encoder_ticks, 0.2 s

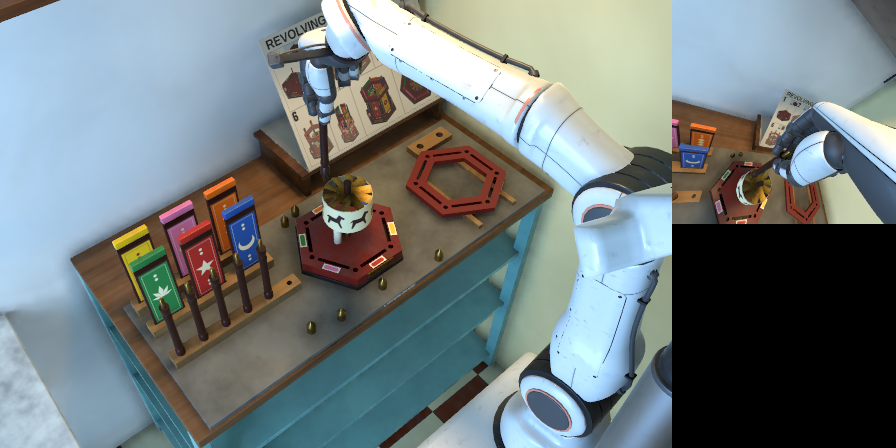R joints -4 -3 92 -38 67 16, 629 -6 394, 2 0 -100, 91 -41 2, 5, tips 22 54 176, 35 79 178, 8 81 178, -14 58 84, -29 54 78. Torso joints 483. Base. Camera -92 539 1129, 52 -41 -75, -64 -77 -2
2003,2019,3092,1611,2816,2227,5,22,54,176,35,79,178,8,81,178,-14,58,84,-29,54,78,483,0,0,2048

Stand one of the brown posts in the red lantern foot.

2019,2072,3015,1547,2870,2275,0,24,74,168,32,68,174,8,72,174,-14,58,84,-28,53,78,483,0,0,2048
